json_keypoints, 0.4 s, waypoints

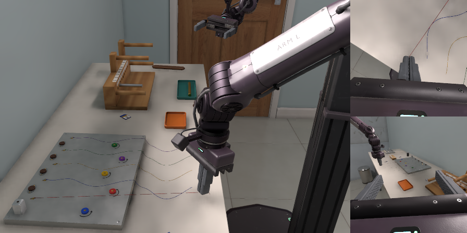R 327 -233 1039, 25 96 -7, 96 -25 10, 110. L 214 375 832, 7 7 -99, 74 -67 0, 0. Base. Camera 112 944 1327, 25 -84 -48, -96 -29 0
{"right": {"points": [296.8, -349.2, 1047.6, 264.6, -217.4, 1032.9, 389.9, -249.5, 1045.4]}, "left": {"points": [204.9, 365.8, 951.4, 221.1, 368.0, 832.1, 206.0, 381.7, 832.0]}, "base": [0.0, 0.0, 0.000]}

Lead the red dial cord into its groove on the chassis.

{"right": {"points": [296.8, -348.7, 1047.7, 264.6, -216.9, 1032.9, 389.9, -249.0, 1045.5]}, "left": {"points": [204.9, 362.9, 951.5, 222.5, 363.4, 832.2, 204.7, 379.8, 832.1]}, "base": [-0.1, 0.1, 0.000]}
